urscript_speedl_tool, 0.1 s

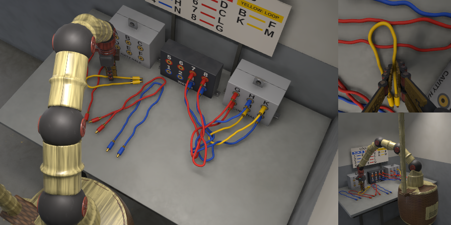R -213 1426 990, 0 100 -1, 4 1 100, 7. Base. Camera 1450, 2 87 50, 100 -2 0

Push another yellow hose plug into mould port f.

speedl(in_tool([0.002, -0.003, 0.000, 0.00, 0.00, 0.00]), a=5)
rq_move(247)
set_base([0.000, 0.000, 0.00])
